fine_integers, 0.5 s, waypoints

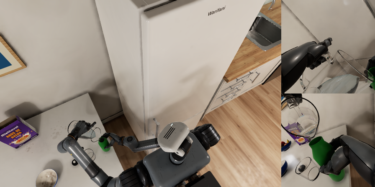R 461 291 865, 6 89 -46, 100 -6 1, 60, tips 18 10 124, 27 86 125, 6 86 124, -16 82 121. L 557 333 1027, 35 -38 -86, -53 67 -52, 0, tips 67 -95 79, 25 -43 66, 6 -46 59, -14 -46 62. Camera -70 216 2217, 49 -23 -84, -47 -88 -4
46064,29101,86468,-16097,-15146,-9827,5977,1778,968,12357,2714,8602,12465,560,8588,12434,-1573,8198,12098,55691,33324,102691,-9516,26752,-7298,0,6714,-9484,7918,2473,-4262,6622,560,-4618,5888,-1370,-4581,6234

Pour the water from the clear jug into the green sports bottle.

45968,29029,86562,-16087,-15144,-9845,4526,2019,4171,11750,2613,6809,12292,560,7604,12315,-1570,7772,12027,55300,33176,103431,-9200,26489,-6800,0,6626,-9504,7925,2470,-4378,6374,560,-4800,5698,-1386,-4785,5944
